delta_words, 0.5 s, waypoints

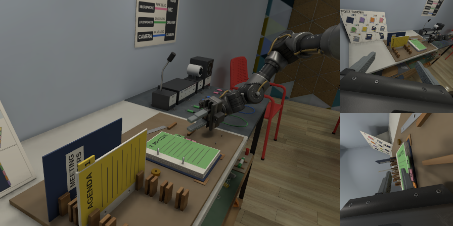R 103 343 752, -77 22 -60, 9 97 24, 27. L 101 111 41, -47 37 80, 87 7 49, 110. Base. Camera 419, 3 38 92, 100 -9 0

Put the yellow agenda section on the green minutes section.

R left 5 up 69 near 19 tipaway 15 ccw 14 tipleft 5 close 5 L left 1 near 1 B500500500
